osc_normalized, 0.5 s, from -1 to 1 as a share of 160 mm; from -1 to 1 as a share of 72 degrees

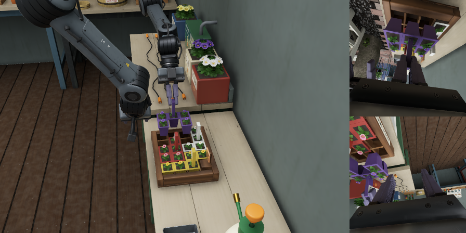R 145 -375 984, -17 62 -77, -97 -26 0, 60. L 260 -265 985, 16 -65 -74, 97 24 0, 11. Camera 383 -1245 1669, -9 79 -61, 99 12 0

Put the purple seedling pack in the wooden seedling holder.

[0.000, 0.000, 0.000, 0.000, 0.000, 0.000, -0.28, 0.005, -0.085, -0.045, 0.000, 0.000, 0.005, 0.78]
